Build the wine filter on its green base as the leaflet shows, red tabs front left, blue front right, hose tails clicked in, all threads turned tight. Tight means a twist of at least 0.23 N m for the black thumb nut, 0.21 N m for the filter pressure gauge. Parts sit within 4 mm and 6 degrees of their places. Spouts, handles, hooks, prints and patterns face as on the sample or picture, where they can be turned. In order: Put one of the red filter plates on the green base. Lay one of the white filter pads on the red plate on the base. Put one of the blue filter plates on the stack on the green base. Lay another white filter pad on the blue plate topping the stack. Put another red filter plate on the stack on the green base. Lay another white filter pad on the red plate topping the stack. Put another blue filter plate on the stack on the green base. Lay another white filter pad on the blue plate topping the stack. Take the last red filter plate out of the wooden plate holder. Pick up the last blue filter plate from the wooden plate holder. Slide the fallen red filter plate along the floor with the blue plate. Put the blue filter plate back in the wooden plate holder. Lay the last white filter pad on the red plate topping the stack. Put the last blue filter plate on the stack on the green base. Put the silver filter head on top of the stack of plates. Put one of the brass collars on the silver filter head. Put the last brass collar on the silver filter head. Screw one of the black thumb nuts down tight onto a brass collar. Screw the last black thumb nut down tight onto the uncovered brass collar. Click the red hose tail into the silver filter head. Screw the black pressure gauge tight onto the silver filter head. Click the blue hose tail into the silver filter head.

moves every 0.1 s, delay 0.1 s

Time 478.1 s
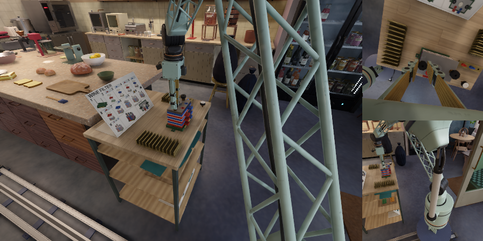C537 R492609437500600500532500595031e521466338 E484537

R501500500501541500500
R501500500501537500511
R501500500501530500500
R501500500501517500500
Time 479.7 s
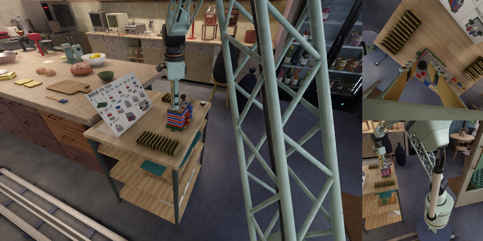C537 R492609437500600500473500596042e522466338 E484537

R500500501500460500500
R500500500500460500500
R500500500501460500500
R500500500501460499500
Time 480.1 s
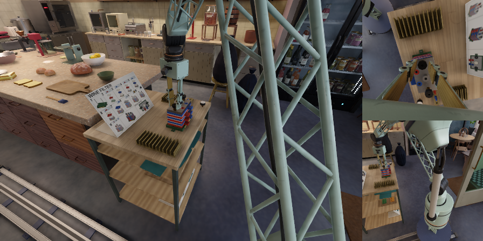C537 R492609437499600500423499564042e522466338 E484537

R500500500500460499500
R500500500500460500500
R500500500500460500500
R500500500500460500500
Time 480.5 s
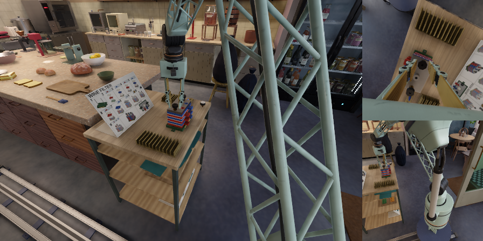C537 R492609437500600501400500507042e522466338 E484537

R500500500500460499500
R501500500500460499500
R499500500500459500500
R500500500500460500500
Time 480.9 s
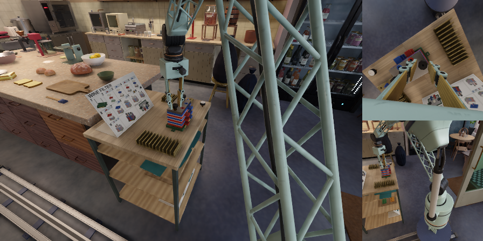C537 R492609437500600501414500449042e522466338 E484537

R500500500500460500500
R500500500500459500500
R500501500500460500500
R500500500500460500500
